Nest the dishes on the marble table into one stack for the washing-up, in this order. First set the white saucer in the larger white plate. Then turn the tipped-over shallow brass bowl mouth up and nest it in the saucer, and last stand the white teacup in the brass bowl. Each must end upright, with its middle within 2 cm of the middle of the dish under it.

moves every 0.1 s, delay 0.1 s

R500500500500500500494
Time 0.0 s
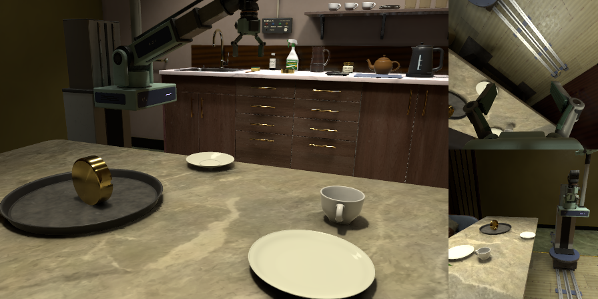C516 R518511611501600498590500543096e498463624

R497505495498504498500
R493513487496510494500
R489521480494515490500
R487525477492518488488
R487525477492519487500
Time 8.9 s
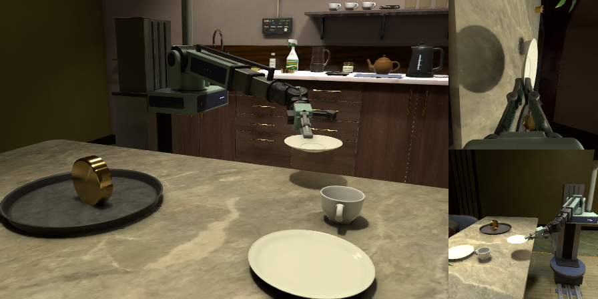C516 R561562503497533406498406467003e549539574

B552501501
B545500500
B537500499
B528501500
B518500500
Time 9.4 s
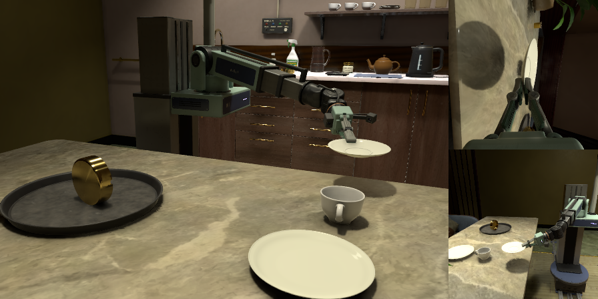C516 R584563494497533406498406467003e570539565

B509500500
hold
hold
hold
hold
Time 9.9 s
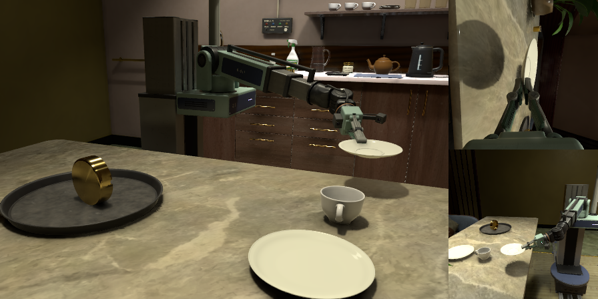C516 R587562493497533406498406467003e572539565

R500499500
hold
hold
hold
R488494482500499500500
R477489464500498500500
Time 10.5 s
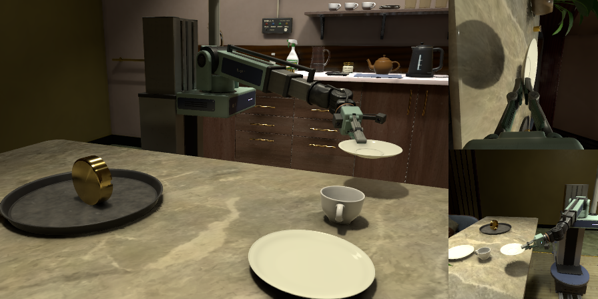C516 R587562493497533406498406467003e572539564

R466485449501497500500
R463485444500497500500
R463486443500497500500
R463489442500497500500
R462491442500497500500
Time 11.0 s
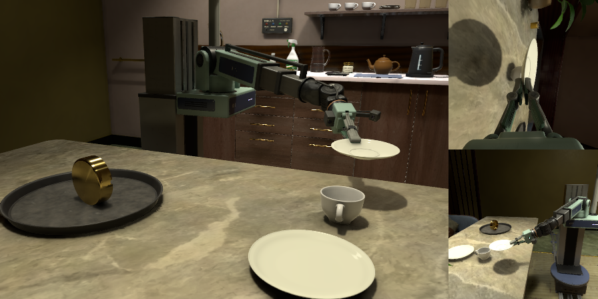C516 R574557472501534406500406466003e559534544

R462492442500497501500
R462494442500497501500
R462496442501497500500
R462499442501497500500
R462500442501497500500
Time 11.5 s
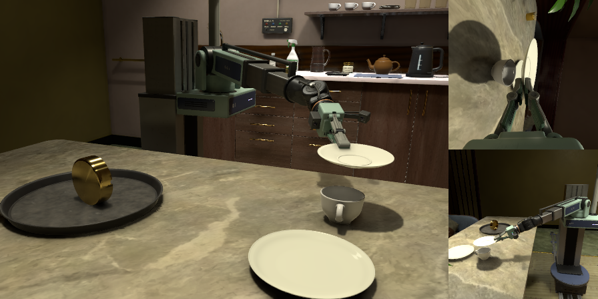C516 R559555448505536407502407464003e545531522

R462504442500497500500
R462507442500497500500
R462511443500497500500
R463515443500497500500
R464521445500497501500
